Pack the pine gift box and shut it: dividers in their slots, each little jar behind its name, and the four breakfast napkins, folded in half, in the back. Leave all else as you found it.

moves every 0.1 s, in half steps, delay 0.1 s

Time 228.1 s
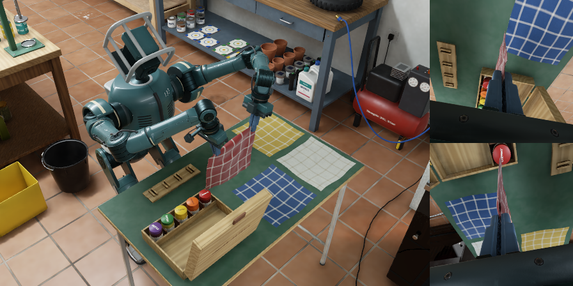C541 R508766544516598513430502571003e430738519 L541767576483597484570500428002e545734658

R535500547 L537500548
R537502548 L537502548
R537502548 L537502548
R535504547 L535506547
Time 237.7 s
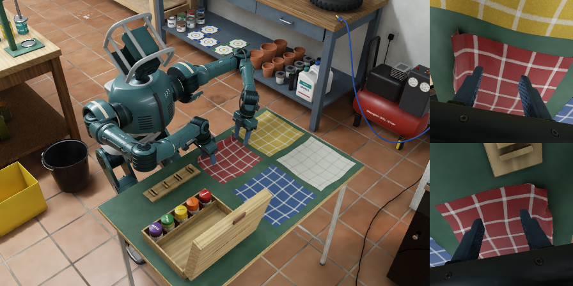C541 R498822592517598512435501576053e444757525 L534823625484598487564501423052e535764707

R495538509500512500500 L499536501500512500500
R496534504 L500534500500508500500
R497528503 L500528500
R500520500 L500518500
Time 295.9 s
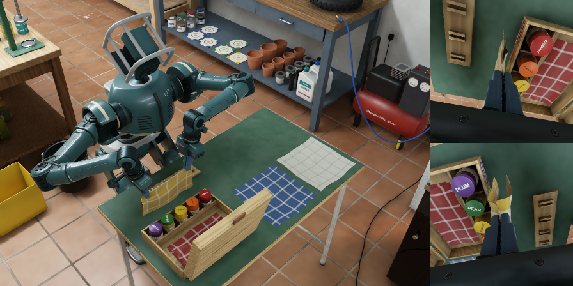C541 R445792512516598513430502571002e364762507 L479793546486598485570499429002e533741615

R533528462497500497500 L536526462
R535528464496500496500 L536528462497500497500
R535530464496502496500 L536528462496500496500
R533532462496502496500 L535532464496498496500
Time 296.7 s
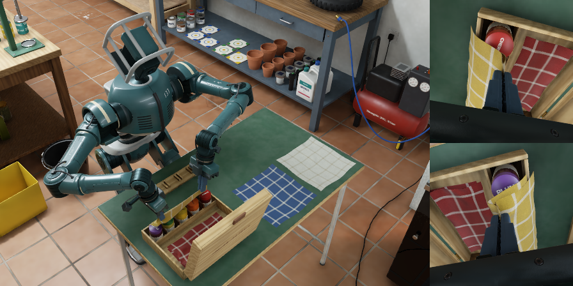C541 R460805497521597508431509572002e374767504 L493806530490597480571493430002e532749610

R532534464493502496500 L533532465494498494500
R532534464494502494500e523506497 L533534465494500494500
R532532464494502494500 L535534464494498494500
R533530462494502494500 L535534464494498494500
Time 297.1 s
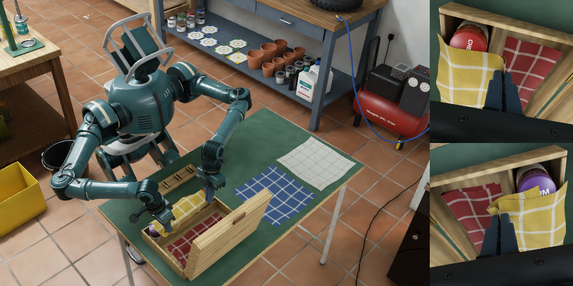C541 R467812490524597504432514572002e379769503 L500813523494597477571488431002e530754607

R532534464494502494500 L535532464494498494500
R533534465493502493500 L536534465496498493500
R532534464491502495500 L533534465494498494500
R532532464493502496500 L536532465493498493500
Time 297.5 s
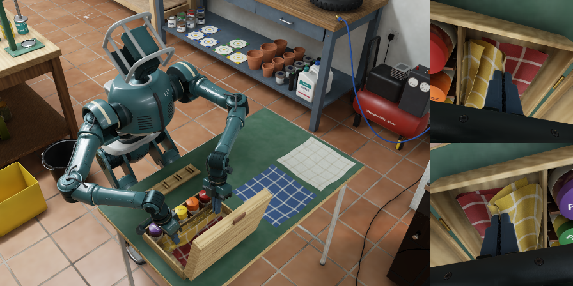C541 R474819483528596500434519572002e385772503 L507820515498596473571483432002e527758603

R532530464494502494500 L535528464494498494500
R532526464494502494500 L536524465494498494500
R528518465496502496500 L530518468496498496500
R523512473496500496500 L528512474496498496500
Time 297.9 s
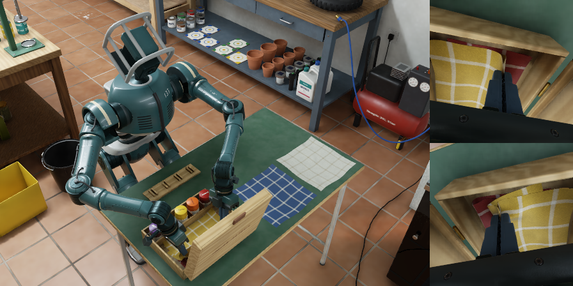C541 R481825475532595497435524572002e391775503 L514826508501595469571477434002e524763600

R515508481 L518506481
R508504488497502500500 L512504490
R503502494 L507500496500500497500
hold
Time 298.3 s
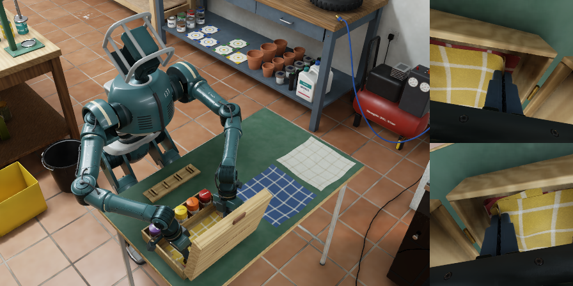C541 R484826472533594495436526572002e395776503 L517827504503595468571476434002e520766597

R499500499
R499500499
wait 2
R497496500 L499496501
R496490504 L497490503
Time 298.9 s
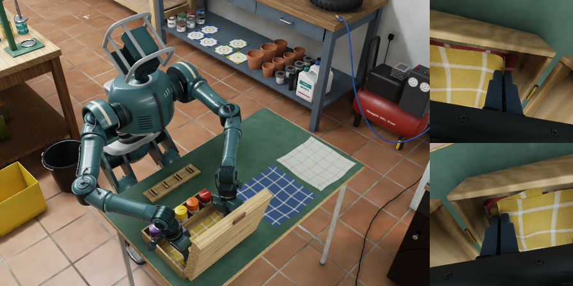C541 R484826472533594495436526572002e396776503 L517827504504595468571475434002e520766597

R493482507501500501500 L493480507501500501500
R493474510503498503500 L490472510503500503500
R490464516503498503500 L485466513504500504500
R486456520504498504500 L481458517504502504500
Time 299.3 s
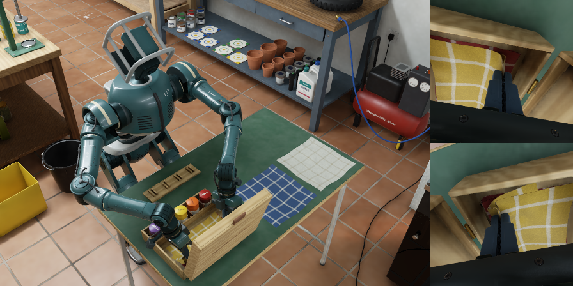C541 R483823473532595496436525572002e395774503 L516824505503595469571476434002e521764598

R481450523504498504500 L476450522504502504500
R481448526507498504500 L475448523506502506500
R478448529507498504500 L474448525506502506500
R477448525506498506500 L472448526504502507500
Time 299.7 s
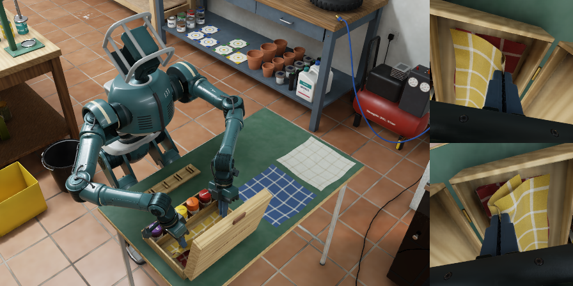C541 R479813478529596499434521572002e392770503 L512814509499596472571481433002e523758600

R475448526506498506500 L475448526506502506500
R478446526506498506500 L477446525506500506500
R475446526507498507500 L475448526506502506500
R478446526507498507500 L475446526507502507500e502468513
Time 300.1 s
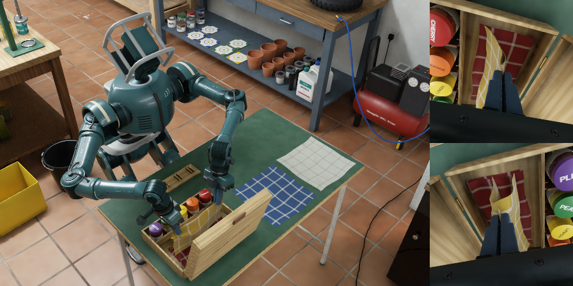C541 R474802483526597503432516572002e389766502 L506803515495597475571486431002e525752602

R478448526506498506500 L477446527506502506500e500466508
R477448527506498506500 L475448526506502506500e500468511
R474448527506500506500 L474450527506502506500
R471452530506500506500 L471452530506500506500
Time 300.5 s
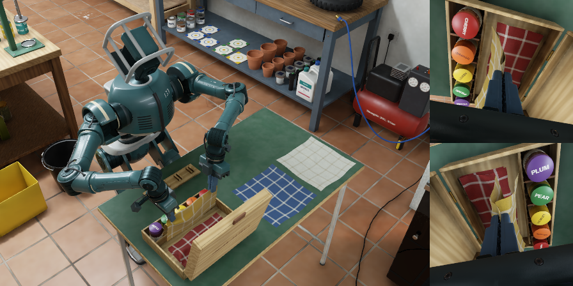C541 R469791489522597508431510572002e387762502 L501792520491597479571491430002e526745605

R467462535504498504500 L467460535504500504500
R464472540504498504500 L463470539504502504500
R460482545e459490505 L459484543
R457492545503500503500 L457492545503500503500
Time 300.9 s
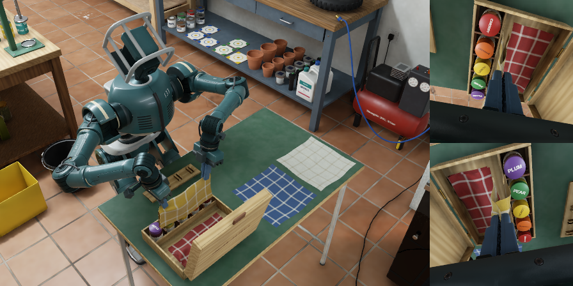C541 R462783496518598510430506571002e383759503 L494784528488598482570496429002e527740608

R457498545503500503500 L456498546503500503500
R457502548 L456500546
R457502548504498501500 L456502546
R456502546 L456502546501502501500
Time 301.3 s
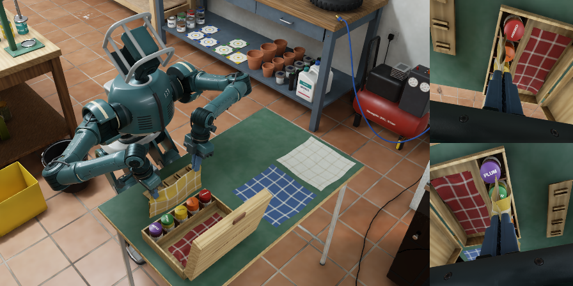C541 R453782505517598512430504572002e374759504 L486783537486598484570498429002e530738612

R460502542 L460504542
R463500539501500501500 L463504539503500503500
R470500532 L470502532
R478500526 L477500525
